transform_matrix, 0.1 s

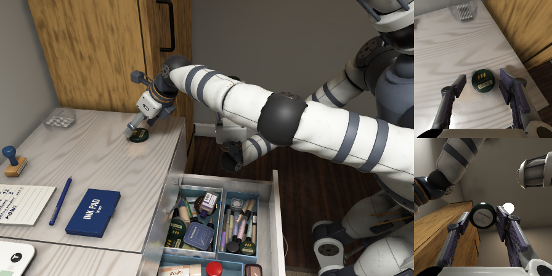R 436 -79 427, 6 3 100, -99 -16 7, 54. L 673 -46 330, 54 -23 -81, -39 -92 0, 68. Camera 409 630 812, 10 -80 -60, -99 -12 1
right matrix: -0.157 -0.985 0.065 0.436 0.987 -0.156 0.029 -0.079 -0.018 0.069 0.997 0.427; gripper: 0.054
left matrix: 0.743 -0.395 0.540 0.673 -0.320 -0.919 -0.231 -0.046 0.587 -0.002 -0.809 0.330; gripper: 0.068

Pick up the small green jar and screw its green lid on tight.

right matrix: -0.158 -0.985 0.065 0.436 0.987 -0.156 0.029 -0.079 -0.018 0.069 0.997 0.427; gripper: 0.042
left matrix: 0.743 -0.395 0.540 0.675 -0.320 -0.919 -0.231 -0.047 0.587 -0.001 -0.810 0.326
